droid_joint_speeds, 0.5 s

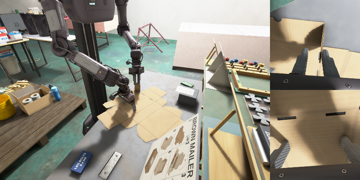R joints 24 13 -47 56 -49 -41 -3, 434 -52 16, 1 22 -97, -100 4 0, 99. L joints -19 15 -20 101 -22 -63 42, 339 116 79, 19 -14 -97, 7 99 -13, 26. Torso joints 939. Base. Camera 951 -504 605, -59 58 -56, 70 71 0

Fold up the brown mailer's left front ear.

[0.00, 0.00, 0.00, 0.00, 0.00, 0.00, 0.00, 0.09, 0.09, -0.04, -0.20, -0.20, 0.17, 0.17, -0.03, 0.83, 0.000, 0.000, 0.000, 0.000]
